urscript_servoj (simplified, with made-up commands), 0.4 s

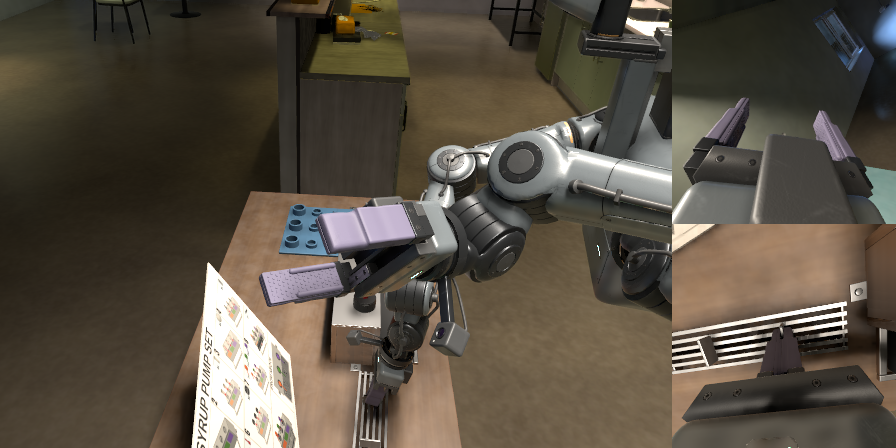R joints 76 -12 -118 72 -58 -20 -15, 436 112 814, 25 4 -97, 17 -99 0, 3. L joints 20 130 -5 130 -65 -62 116, 434 585 1490, 64 74 22, 55 -25 -80, 94. Torso joints 477. Base. Camera 323 923 1748, 21 -82 -53, -96 -27 3
right: servoj([1.3308, -0.2022, -2.0579, 1.2626, -1.0203, -0.3505, -0.2559])
right: rq_move(247)
left: servoj([0.3481, 2.2655, -0.0873, 2.2624, -1.1315, -1.0886, 2.0196])
left: rq_move(0)
set_torso([0.477])
set_base([0.000, 0.000, 0.0000])

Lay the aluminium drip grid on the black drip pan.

right: servoj([1.3575, -0.1851, -2.0331, 1.3226, -1.0561, -0.3587, -0.2209])
right: rq_move(255)
left: servoj([0.3474, 2.2653, -0.0866, 2.2625, -1.1326, -1.0887, 2.0208])
set_base([0.000, 0.000, -0.0001])
